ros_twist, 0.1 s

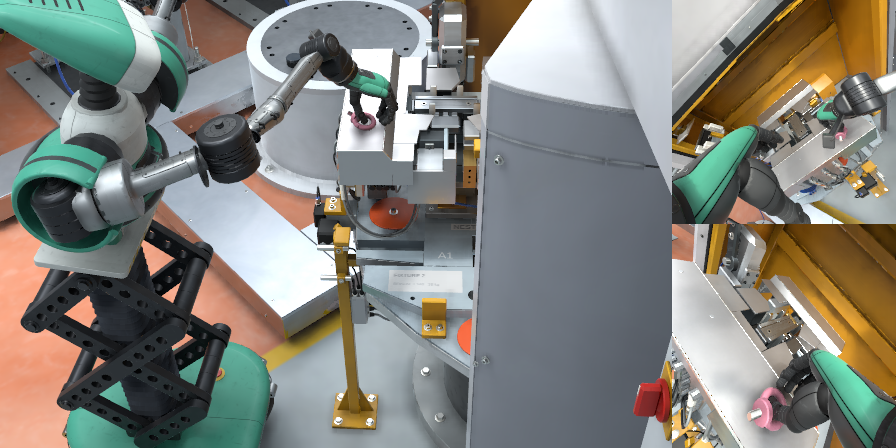R 522 258 340, 0 0 -100, 91 41 0, 20, tips 15 29 124, 21 64 125, 4 65 125, -12 65 122, -27 67 109. L 374 376 574, 0 0 -100, -100 0 0, 96, tips 15 12 123, 21 -106 124, 4 -106 125, -13 -107 122, -28 -104 102. Camera 722 -1287 1402, -14 74 -66, 99 13 -7

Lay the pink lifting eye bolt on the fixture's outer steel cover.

right_twist: {linear: {x: -0.009, y: 0.002, z: 0.016}, angular: {x: 0.00, y: 0.00, z: 0.00}}
right_gripper: {position: 0.021}
right_thumb: {thumb_x: 0.000, thumb_y: 0.000, thumb_z: 0.000}
right_index: {index_x: 0.000, index_y: 0.000, index_z: 0.000}
right_middle: {middle_x: 0.000, middle_y: 0.000, middle_z: 0.000}
right_ring: {ring_x: 0.000, ring_y: 0.000, ring_z: 0.000}
right_little: {little_x: 0.000, little_y: 0.000, little_z: 0.000}
left_twist: {linear: {x: 0.000, y: 0.000, z: 0.000}, angular: {x: 0.00, y: 0.00, z: 0.00}}
left_gripper: {position: 0.096}
left_thumb: {thumb_x: 0.000, thumb_y: 0.000, thumb_z: 0.000}
left_index: {index_x: 0.000, index_y: 0.000, index_z: 0.000}
left_middle: {middle_x: 0.000, middle_y: 0.000, middle_z: 0.000}
left_ring: {ring_x: 0.000, ring_y: 0.000, ring_z: 0.000}
left_little: {little_x: 0.000, little_y: 0.000, little_z: 0.000}
